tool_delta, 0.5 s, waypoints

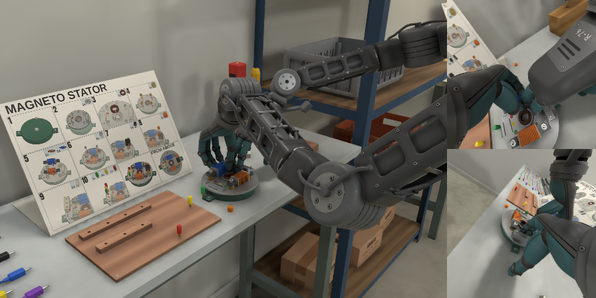R 77 493 999, -5 100 -3, -79 -6 -61, 87, tips 15 -4 125, 24 97 125, 6 98 126, -10 40 66. L 5 477 973, 16 99 -2, 71 -13 -69, 16, tips 12 -31 124, 22 -60 124, 3 -64 125, -13 -63 120. Base. Camera 529, 0 41 91, 100 -1 0

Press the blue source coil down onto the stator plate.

R503499515508501500501t500500500i499500500m498498501r500500500 L493502494522498500484t518458478i498520491m501515494r500503500 B500500500
